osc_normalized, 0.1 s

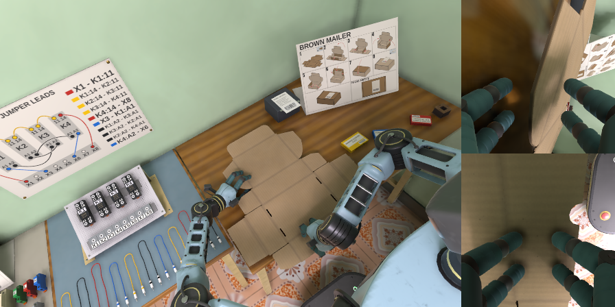R 300 35 12, 30 0 -95, -95 0 -30, 27, tips 19 -22 131, 19 21 131, -19 22 131, -19 -22 131. L 593 112 44, 33 -86 -38, 14 -35 93, 48, tips 19 32 131, 19 -32 131, -19 -33 131, -19 32 131. Base. Camera 105 281 888, 59 -18 -79, -50 -85 -18

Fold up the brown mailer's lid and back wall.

[0.006, 0.001, 0.056, -0.012, -0.015, -0.001, 0.46, 0.000, 0.000, 0.000, 0.000, 0.000, 0.000, 0.000, 0.000, 0.000, 0.000, 0.000, 0.000, 0.005, -0.009, 0.022, -0.055, -0.015, -0.062, 0.14, 0.000, 0.000, 0.000, 0.000, 0.000, 0.000, 0.000, 0.000, 0.000, 0.000, 0.000, 0.000, 0.000, 0.000, 0.000]
